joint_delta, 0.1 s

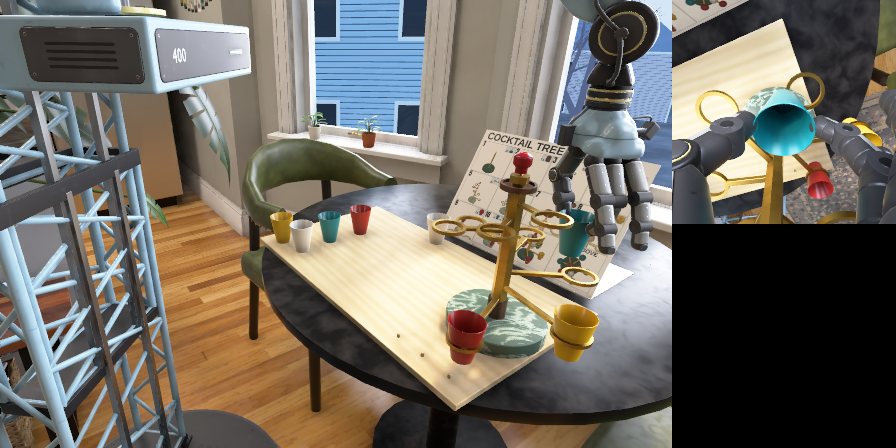R joints -34 61 -35 95 52 41 45, 772 145 230, 0 0 -100, 28 -96 0, 49, tips 0 -37 176, 30 94 176, 0 35 178, -30 101 174. Torso joints 738. Base. Camera 451 -564 513, -11 91 -41, 99 12 -1

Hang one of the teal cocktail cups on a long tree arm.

R526513505484496499483485t500510498i500500500m500485497r500500500 B500500500
